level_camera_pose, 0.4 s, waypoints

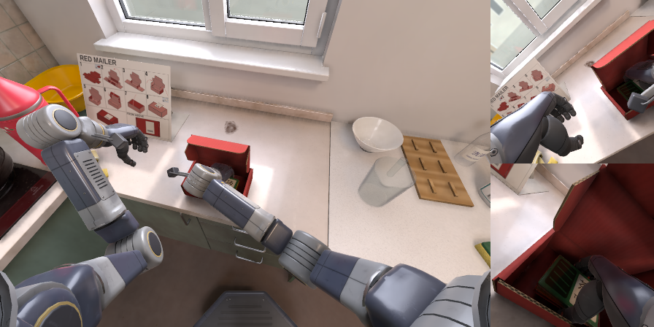R -97 647 402, 0 100 1, 25 -1 97, 75, tips 15 3 125, 21 93 125, 4 93 126, -12 93 121, -27 91 109. L -314 470 393, 0 100 0, -24 0 -97, 38, tips 14 -20 125, 21 -73 125, 4 -74 125, -13 -75 122, -27 -76 109. Base. Head 0 52. Camera 1467, 0 79 61, 100 0 0
R476662351500600501525499597075t500500500i500500500m500500500r500500500l500500500 L422617348500600500476500403038t500500500i500500500m500500500r500500500l500500500 B500500500 E500500

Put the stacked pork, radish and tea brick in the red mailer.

R476654351500600500525500597076t500499500i500498500 L422617348500600501475501403038i500501500m500499500r500501500
